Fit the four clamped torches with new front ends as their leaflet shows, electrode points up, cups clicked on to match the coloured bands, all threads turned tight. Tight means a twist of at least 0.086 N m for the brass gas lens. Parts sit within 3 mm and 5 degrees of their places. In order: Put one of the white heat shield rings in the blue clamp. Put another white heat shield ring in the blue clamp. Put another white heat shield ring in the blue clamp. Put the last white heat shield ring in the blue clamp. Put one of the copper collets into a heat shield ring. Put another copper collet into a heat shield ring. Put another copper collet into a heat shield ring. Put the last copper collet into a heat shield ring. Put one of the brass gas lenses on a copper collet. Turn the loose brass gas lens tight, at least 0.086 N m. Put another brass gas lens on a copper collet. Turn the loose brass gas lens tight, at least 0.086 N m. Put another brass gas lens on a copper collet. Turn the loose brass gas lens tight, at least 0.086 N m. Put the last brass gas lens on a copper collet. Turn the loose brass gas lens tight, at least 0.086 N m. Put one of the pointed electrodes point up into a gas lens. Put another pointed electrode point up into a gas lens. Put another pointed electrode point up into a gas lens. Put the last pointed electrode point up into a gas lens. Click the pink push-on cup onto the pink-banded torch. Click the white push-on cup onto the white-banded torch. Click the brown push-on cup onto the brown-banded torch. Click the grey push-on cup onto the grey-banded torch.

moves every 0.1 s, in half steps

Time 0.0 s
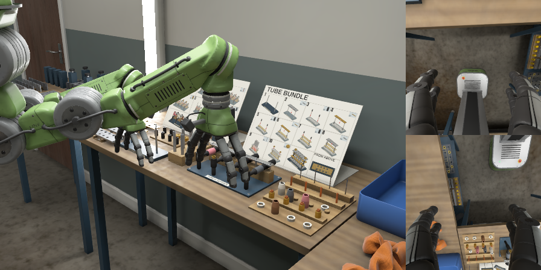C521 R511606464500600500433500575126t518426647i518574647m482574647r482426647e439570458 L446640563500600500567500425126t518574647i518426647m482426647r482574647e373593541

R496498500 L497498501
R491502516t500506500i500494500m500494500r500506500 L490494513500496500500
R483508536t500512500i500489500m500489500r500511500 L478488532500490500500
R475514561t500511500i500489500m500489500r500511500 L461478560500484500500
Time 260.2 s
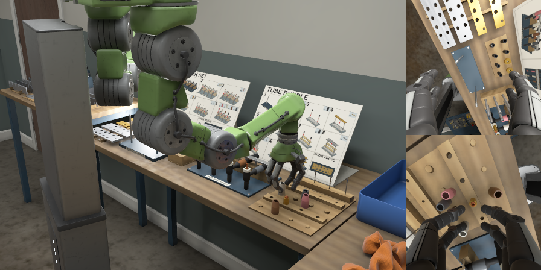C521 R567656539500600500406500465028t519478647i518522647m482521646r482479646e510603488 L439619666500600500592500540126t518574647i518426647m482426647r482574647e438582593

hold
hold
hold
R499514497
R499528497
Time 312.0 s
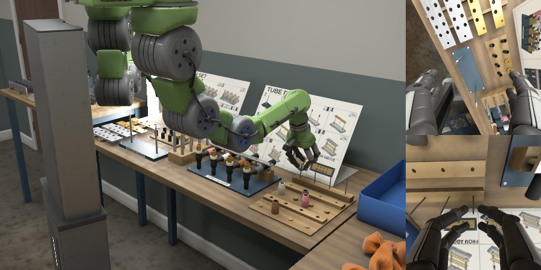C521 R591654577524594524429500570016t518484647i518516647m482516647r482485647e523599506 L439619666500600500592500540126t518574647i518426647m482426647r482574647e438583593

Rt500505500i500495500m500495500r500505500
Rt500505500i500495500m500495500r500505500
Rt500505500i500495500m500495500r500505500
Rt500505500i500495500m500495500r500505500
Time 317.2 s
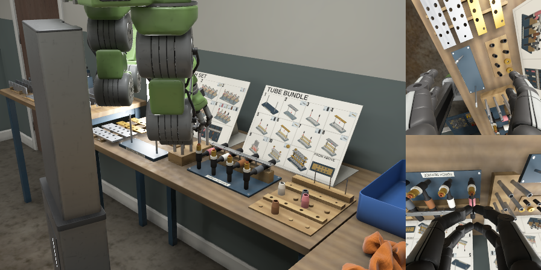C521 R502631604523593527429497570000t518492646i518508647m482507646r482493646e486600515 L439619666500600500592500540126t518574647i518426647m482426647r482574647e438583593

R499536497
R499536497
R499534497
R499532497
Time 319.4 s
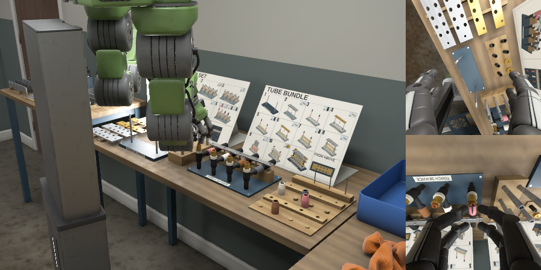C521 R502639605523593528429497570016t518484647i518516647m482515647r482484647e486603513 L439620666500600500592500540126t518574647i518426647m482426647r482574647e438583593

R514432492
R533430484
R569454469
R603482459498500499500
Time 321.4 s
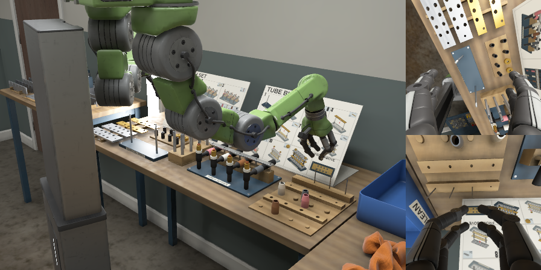C521 R600640567524594524429500570016t518484647i518516647m482516647r482484647e528597503 L439619666500600500592500540126t518574647i518426647m482426647r482574647e438583593

R499532497
R499516497
hold
hold
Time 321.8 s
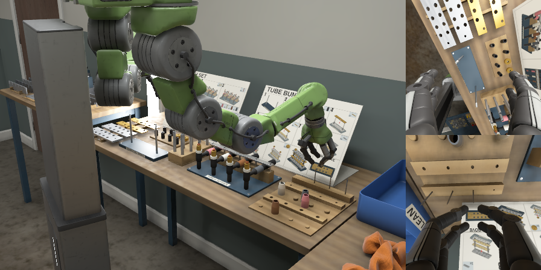C521 R601646567524594525429500570016t518484647i518516647m482516647r482484647e527598502 L439619666500600500592500540126t518574647i518426647m482426647r482574647e438583593

hold
hold
hold
Re502488504
hold
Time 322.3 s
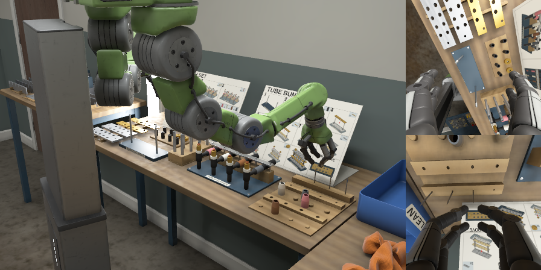C521 R601646567524594525429500570016t518484647i518516647m482516647r482484647e527598502 L439619666500600500592500540126t518574647i518426647m482426647r482574647e438583593

hold
hold
R499518497
R498536499500498500500
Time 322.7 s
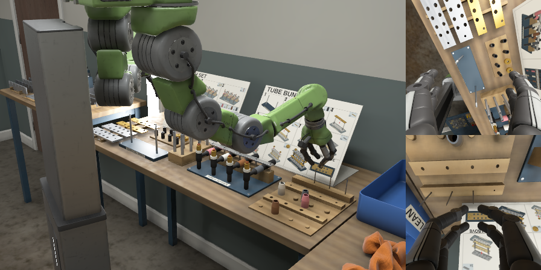C521 R601649567524594524429500570016t518484647i518516647m482516647r482484647e527598502 L439619666500600500592500540126t518574647i518426647m482426647r482574647e438583593

R497540498
R498530499500500500500
R499516497
R499504497
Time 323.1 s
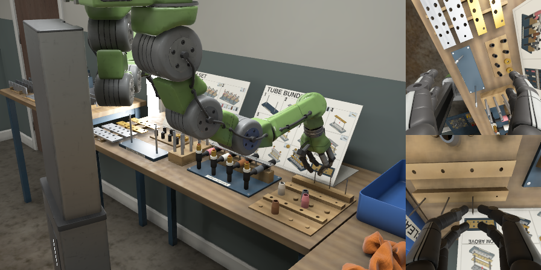C521 R601654568524594524429500570016t518484647i518516647m482516647r482484647e527599502 L439619666500600500592500540126t518574647i518426647m482426647r482574647e438583593

hold
Rt500503500i500497500m500497500r500503500
Rt500505500i500494500m500495500r500505500
Rt500505500m500495500r500505500
Rt500505500i500494500m500495500r500505500
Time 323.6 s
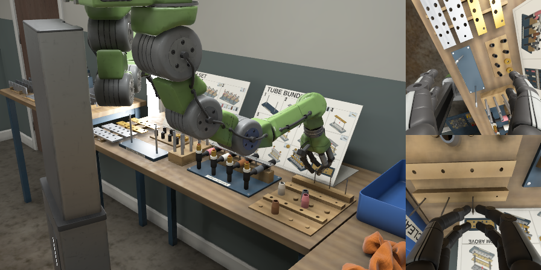C521 R601654567524594524429500570006t518489647i518511647m482511647r482488647e527599502 L439619666500600500592500540126t518574647i518426647m482426647r482574647e438583593

Rt500505500i500494500m500495500r500505500
Rt500505500i500494500m500494500r500505500
Rt500501500i500499500m500495500r500505500
Rt500503498i500495497m500497498r500503498
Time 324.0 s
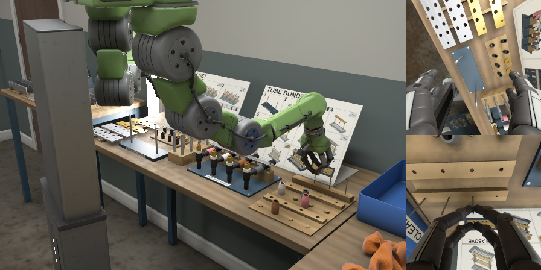C521 R601654567524594524429500570001t518492647i518508648m482507647r482493647e527599502 L439619666500600500592500540126t518574647i518426647m482426647r482574647e438583593

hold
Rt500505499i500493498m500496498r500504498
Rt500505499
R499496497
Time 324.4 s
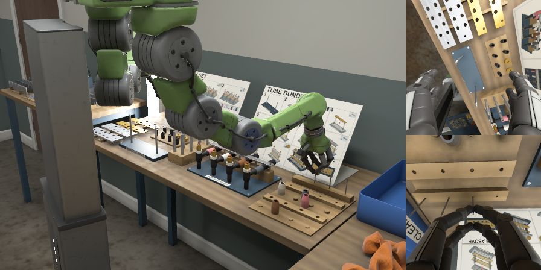C521 R601654567524594524429500570000t518492647i518508647m482506646r482493646e527599502 L439619666500600500592500540126t518574647i518426647m482426647r482574647e438583593

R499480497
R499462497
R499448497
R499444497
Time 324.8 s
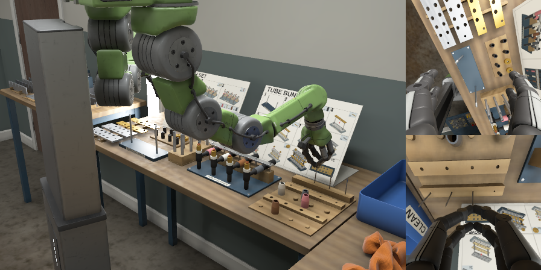C521 R601647567524594525429500570000t518495647i518505647m482506647r482493646e527598502 L439619666500600500592500540126t518574647i518426647m482426647r482574647e438583593

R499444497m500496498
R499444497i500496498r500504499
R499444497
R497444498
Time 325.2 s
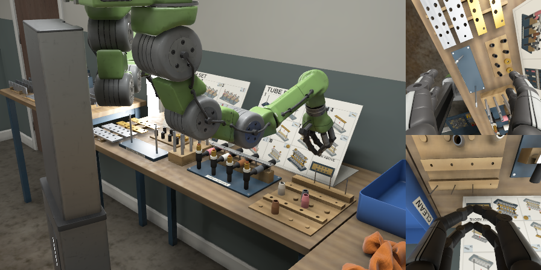C521 R601635567524594524429500570000t518494647i518506647m482506646r482493647e528595503 L439620666500600500592500540126t518574647i518426647m482426647r482574647e438583593

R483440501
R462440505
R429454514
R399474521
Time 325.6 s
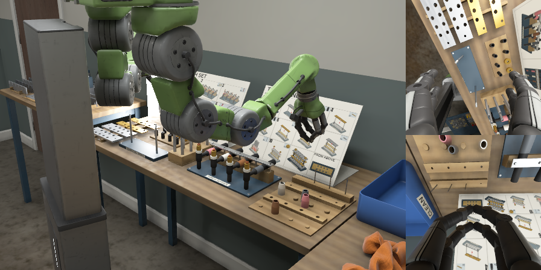C521 R591625570524594525429500570000t518494647i518506647m482506646r482493647e525594504 L439619666500600500592500540126t518574647i518426647m482426647r482574647e438583593

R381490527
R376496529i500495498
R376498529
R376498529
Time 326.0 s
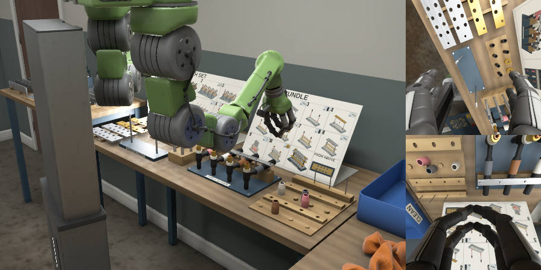C521 R566624576525594525429500570000t518494647i518506647m482506646r482493647e512598504 L439620666500600500592500540126t518574647i518426647m482426647r482574647e438583593

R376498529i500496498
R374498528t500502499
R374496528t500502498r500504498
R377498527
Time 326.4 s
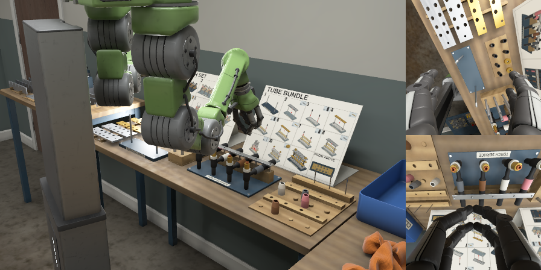C521 R541623582525594524429500570000t518493647i518506647m482506646r482494647e501601504 L439619666500600500592500540126t518574647i518426647m482426647r482574647e438583593

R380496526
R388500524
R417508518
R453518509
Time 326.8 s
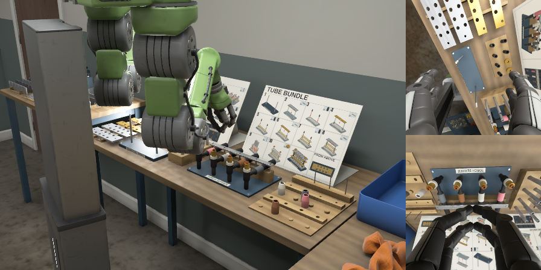C521 R521625587525594524429500570000t518493646i518506647m482506646r482494646e493602505 L439620666500600500592500540126t518574647i518426647m482426647r482574647e438583593

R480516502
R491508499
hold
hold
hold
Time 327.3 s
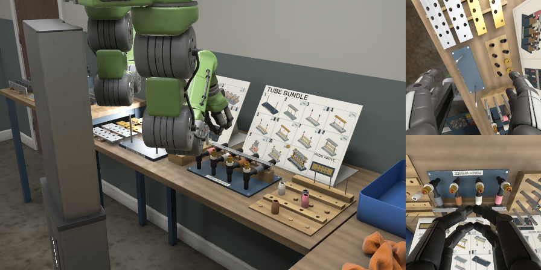C521 R519626588524594524429500570000t518493646i518506647m482506646r482494646e492603505 L439619666500600500592500540126t518574647i518426647m482426647r482574647e438583593

hold
hold
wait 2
R526502492t500501500i500498499m500498499r500502499
R556508489t500496500i500504500m500503500r500497500
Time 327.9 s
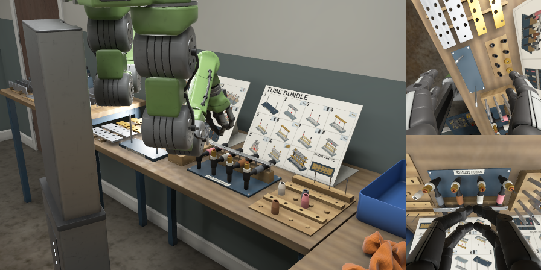C521 R521627587524594524429500570000t518493646i518506647m482506646r482493646e492603504 L439619666500600500592500540126t518574647i518426647m482426647r482574647e438583593

R591512484t500491500i500510500m500509500r500492500
R614516480t500491500i500511500m500510500r500490500
R628518476i500508500
R633518476r500496500
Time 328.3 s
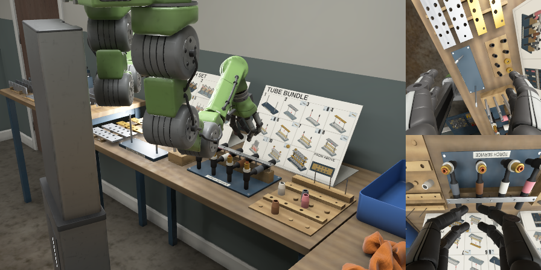C521 R546631584523594524429500570017t518483646i518516647m482516646r482484646e501603504 L439619666500600500592500540126t518574647i518426647m482426647r482574647e438583593

R632518478i500501500m500501500
R630518477
R630516477t500501500i500499500
R630518477r500501500
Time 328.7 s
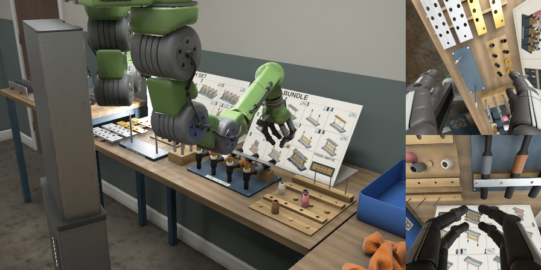C521 R573635580523594524429500570017t518483646i518517647m482517646r482483646e513601506 L439619666500600500592500540126t518574647i518426647m482426647r482574647e438583593

R620528478e557472506 Le501502503
R602538481
R564544487
R528544491
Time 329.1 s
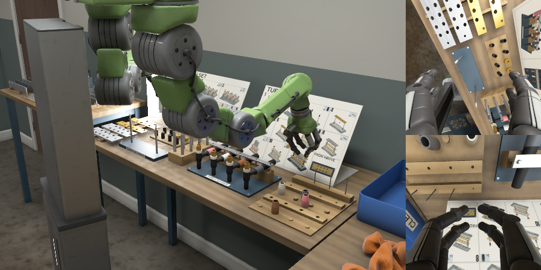C521 R591643577523594524429500570016t518484646i518516647m482517646r482484646e523596507 L439620666500600500592500540126t518574647i518426647m482426647r482574647e438583593

R507532497
R499516497
R498504499
hold
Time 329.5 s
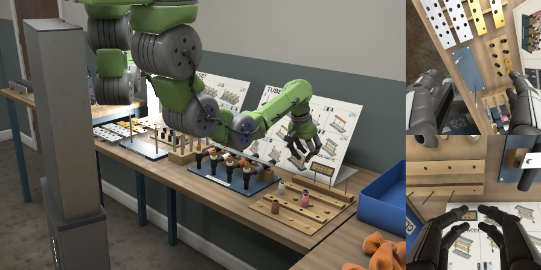C521 R592646577524594524429500570016t518484646i518516647m482517646r482484646e523598506 L439619666500600500592500540126t518574647i518426647m482426647r482574647e438583593

hold
hold
hold
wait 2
R513498482
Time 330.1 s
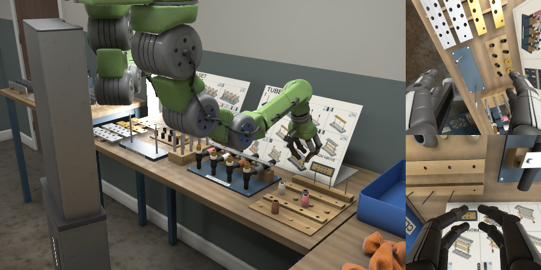C521 R592646577524594524429500570016t518484646i518516647m482517646r482484646e523598506 L439619666500600500592500540126t518574647i518426647m482426647r482574647e438583593

R529500466
R541502455
R541506455
R529518466
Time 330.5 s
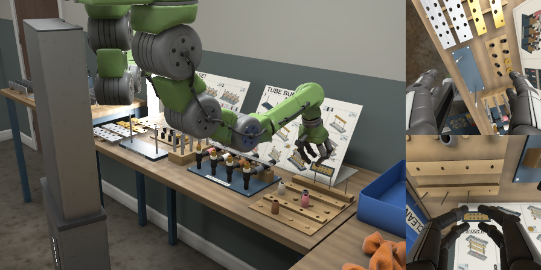C521 R600648568524594524429500570016t518484646i518516647m482517646r482484646e526598503 L439619666500600500592500540126t518574647i518426647m482426647r482574647e438583593

R515532483
R503534495
R499528497
R498514496
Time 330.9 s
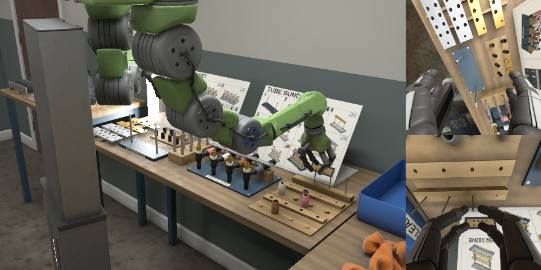C521 R601654567524594524429500570016t518484646i518516647m482517646r482484646e527599502 L439620666500600500592500540126t518574647i518426647m482426647r482574647e438583593

hold
R499498497
Rt500502500i500497500m500498500r500502500
Rt500505500i500495500m500495500r500504500
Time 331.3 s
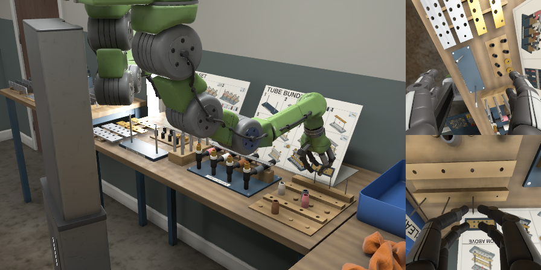C521 R601654567524594524429500570015t518484646i518515647m482516646r482485646e527599502 L439619666500600500592500540126t518574647i518426647m482426647r482574647e438583593

Ri500495500r500504500
Rt500505500i500495500m500495500r500504500
Rt500505500i500495500m500495500r500505500
Rt500505500i500495500m500495500
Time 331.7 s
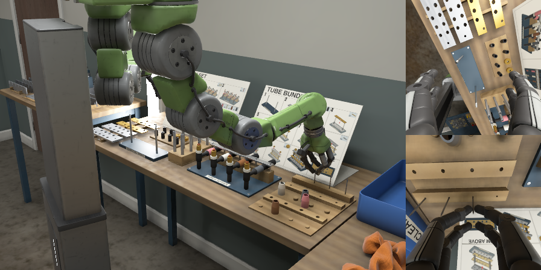C521 R601654568524594524429500570003t518491647i518510647m482511647r482490646e527599502 L439620666500600500592500540126t518574647i518426647m482426647r482574647e438583593

Rt500505500i500494500m500495500r500505500
Rt500499500i500499499m500495500r500505500
Rt500503498i500494497m500497498r500503498
Rr500502498
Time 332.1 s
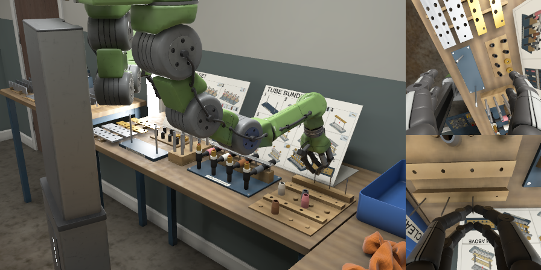C521 R601654567524594524429500570000t518492647i518508647m482507646r482493646e527599502 L439619666500600500592500540126t518574647i518426647m482426647r482574647e438583593

Rt500505498m500497498r500503498
hold
hold
R499480497
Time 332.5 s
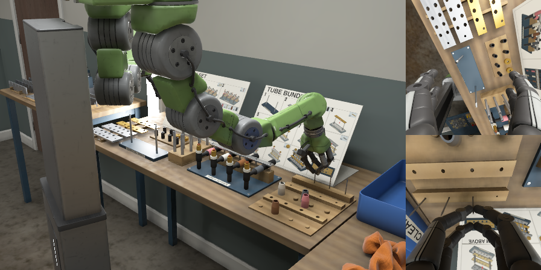C521 R601654567524594524429500570000t518492647i518508647m482507646r482493646e527599502 L439619666500600500592500540126t518574647i518426647m482426647r482574647e438583593

R499460497
R499446497
R498446496
R499444497
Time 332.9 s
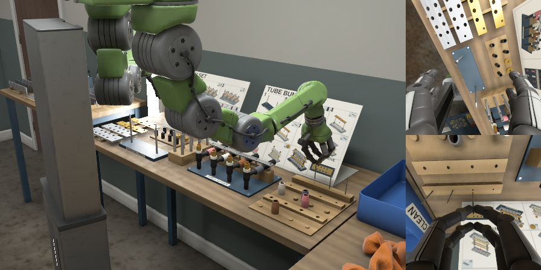C521 R601644567524594524429500570000t518492647i518508647m482507646r482493646e527597502 L439619666500600500592500540126t518574647i518426647m482426647r482574647e438583593

R499444497
R499444497
R497444498
R483438501
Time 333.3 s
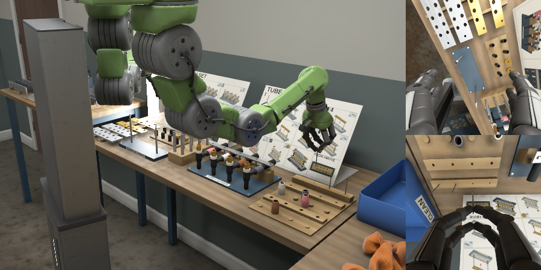C521 R600632567524594524429500570000t518492647i518508647m482507646r482493646e528594503 L439619666500600500592500540126t518574647i518426647m482426647r482574647e438583593

R464438506
R429456514
R399474521
R380490526
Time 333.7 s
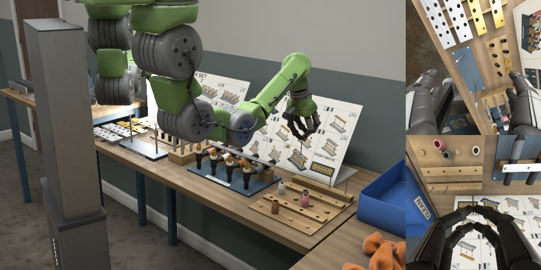C521 R585624571524594525429500570000t518492647i518508647m482507646r482493646e522595504 L439620666500600500592500540126t518574647i518426647m482426647r482574647e438583593

R376494529
R376500529
R377500527
R377498527
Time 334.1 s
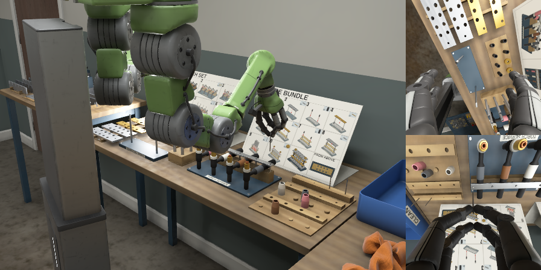C521 R560624577525594524429500570000t518492647i518508647m482507646r482493646e509599503 L439620666500600500592500540126t518574647i518426647m482426647r482574647e438583593

R374498528
R374498528
R377496527
R381496527
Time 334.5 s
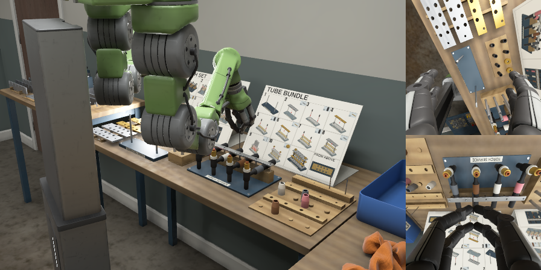C521 R537623583525594524429500570000t518492647i518508647m482507646r482493646e498601504 L439619666500600500592500540126t518574647i518426647m482426647r482574647e438583593

R388500524
R418508517
R453516509
R480516502
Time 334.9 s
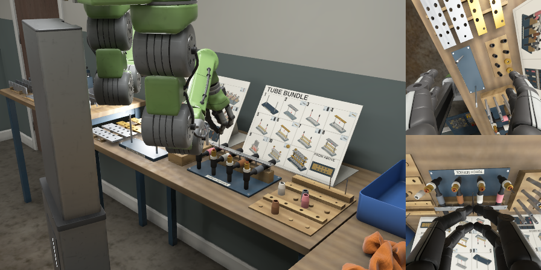C521 R520626587524594524429500570000t518492647i518508647m482507646r482493646e492602505 L439620666500600500592500540126t518574647i518426647m482426647r482574647e438583593

R491508499
R497502498
hold
hold
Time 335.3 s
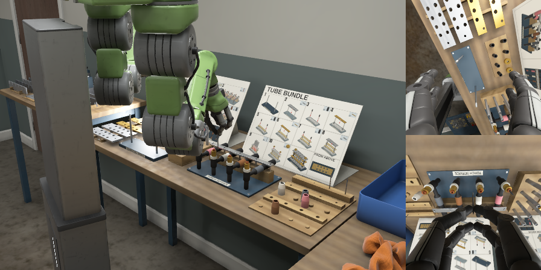C521 R519626588524594524429500570000t518492647i518508647m482507646r482493646e492602504 L439619666500600500592500540126t518574647i518426647m482426647r482574647e438583593

hold
hold
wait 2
R493500503
R487502511502500501500
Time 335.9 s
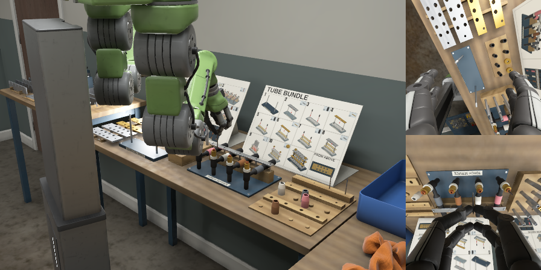C521 R518627588524594524429500570000t518492647i518508647m482507646r482493646e492602505 L439619666500600500592500540126t518574647i518426647m482426647r482574647e438583593

R482502515
R482502515
R488506509502498501500
R496516500
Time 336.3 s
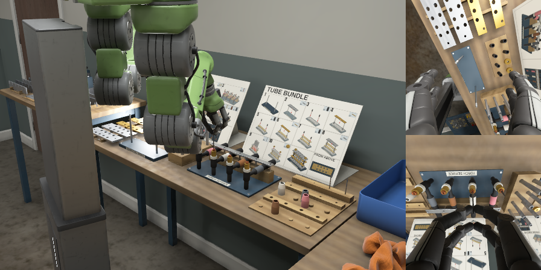C521 R515628591523594525428499570000t518492647i518508647m482507646r482493646e491602507 L439620666500600500592500540126t518574647i518426647m482426647r482574647e438583593

R500526496
R500532496
R499536497
R499536497
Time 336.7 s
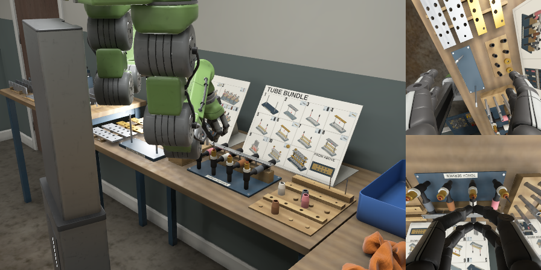C521 R516635591523594525428499570000t518492647i518508647m482507646r482493646e491605505 L439619666500600500592500540126t518574647i518426647m482426647r482574647e438583593

R499536497
R499532497
R499518497
hold
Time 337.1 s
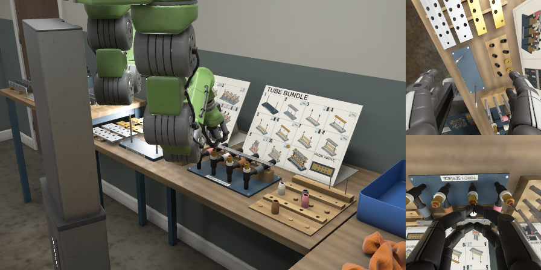C521 R516640591523594525428499570000t518492647i518508647m482507646r482493646e490607503 L439619666500600500592500540126t518574647i518426647m482426647r482574647e438583593

hold
Rt500503499i500496499r500502499
Rt500501500i500499500m500499500r500501500
Rt500499500i500501500m500501500r500499500
Rt500499500m500501500
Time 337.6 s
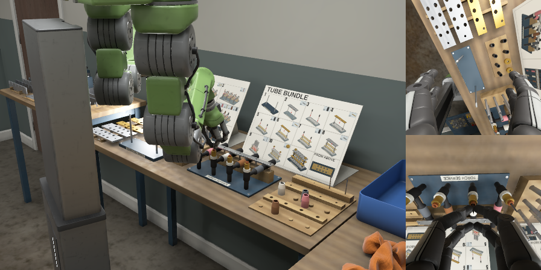C521 R516640591523594526428499570001t518492647i518509647m482507646r482493646e490607503 L439619666500600500592500540126t518574647i518426647m482426647r482574647e438583593

Rt500498500i500502500m500502500r500498500
Rt500497500i500502500m500503500r500497500
Rt500494500i500506500m500506500r500494500
Ri500506499m500507500r500494500
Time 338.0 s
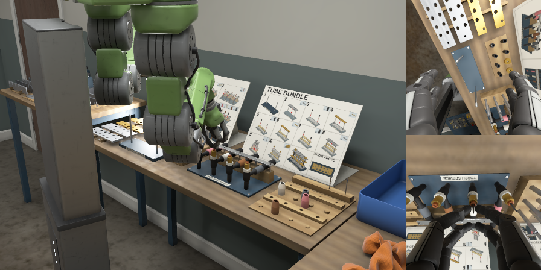C521 R516640591523594526428499570008t518488647i518512647m482510646r482490646e490607503 L439619666500600500592500540126t518574647i518426647m482426647r482574647e438583593

Rr500495500
Rt500498500
Ri500501500
hold
R499496497
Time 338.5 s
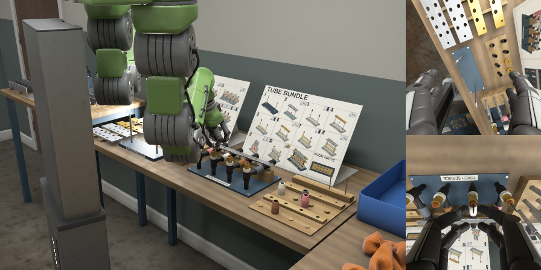C521 R516640591523594525428499570016t518484647i518516646m482516646r482485646e490607503 L439619666500600500592500540126t518574647i518426647m482426647r482574647e438583593

R499476497
R500454496
R511436493
R529434487
